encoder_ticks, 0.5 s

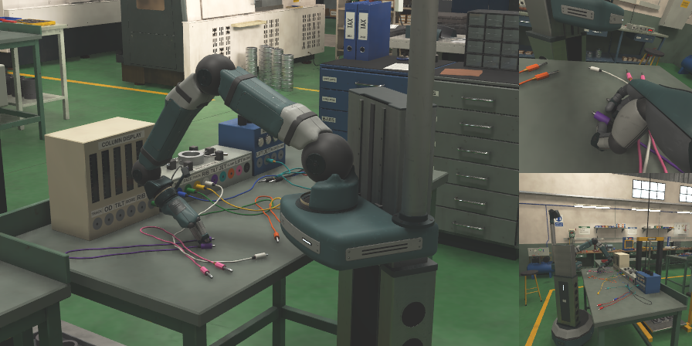R joints 54 56 91 80 -135, 247 -319 4, -52 -1 -86, -2 100 0, 13, tips 17 27 106, 18 67 108, 6 44 74. Torso joints 665. Base. Camera 835 1563 767, -35 -89 -28, -93 37 0
2665,2681,3079,2964,514,13,17,27,106,18,67,108,6,44,74,665,0,0,2048

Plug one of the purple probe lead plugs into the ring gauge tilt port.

2665,2700,3069,2954,513,14,17,27,107,18,67,108,6,44,74,665,0,0,2048
